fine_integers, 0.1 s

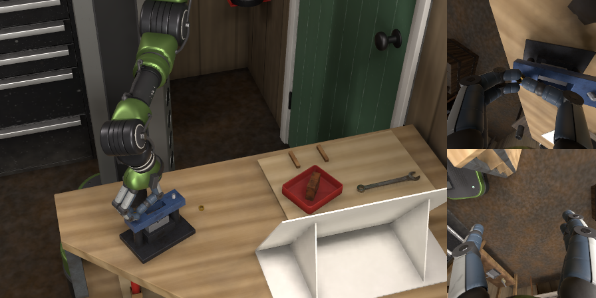R 661 -198 184, 0 0 -100, 100 0 0, 126, tips 0 -75 146, 12 74 147, -12 74 147. L 613 167 107, 20 -19 -96, -70 66 -28, 1, tips 0 9 128, 12 -9 131, -12 -9 130. Base. Camera 1667 448 1285, -74 -6 -67, -8 100 0
66090,-19810,18423,-22199,-22199,38,12610,0,-7485,14559,1151,7362,14674,-1152,7362,14674,61309,16736,10656,-11821,27608,-3865,67,0,896,12846,1152,-871,13086,-1151,-892,13049,0,0,0

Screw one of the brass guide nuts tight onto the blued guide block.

66128,-19841,18396,-22195,-22194,46,12610,0,-7483,14560,1152,7360,14675,-1151,7360,14675,61285,16741,10409,-11825,27602,-3870,0,0,953,12831,1152,-751,13027,-1152,-848,12988,9,-9,-2
